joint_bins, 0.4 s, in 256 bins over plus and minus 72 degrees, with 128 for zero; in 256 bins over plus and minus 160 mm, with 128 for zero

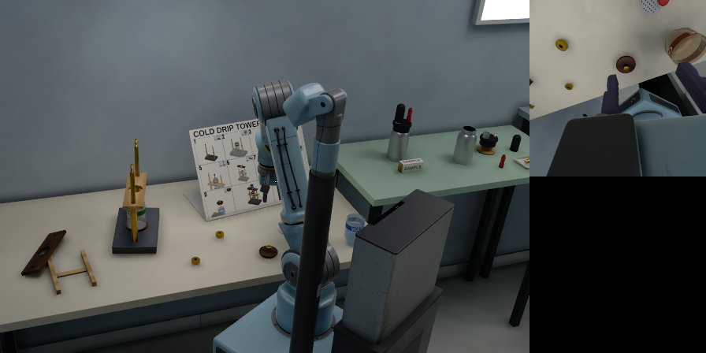R joints 7 23 -35 121 8 48 -23, 392 -236 157, 1 0 -100, -70 -71 0, 72. Torso joints 416. Base. Camera -628 1089 1159, 54 -69 -49, -76 -64 6

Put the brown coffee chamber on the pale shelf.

148 129 132 140 137 113 108 255 128 128 128 128
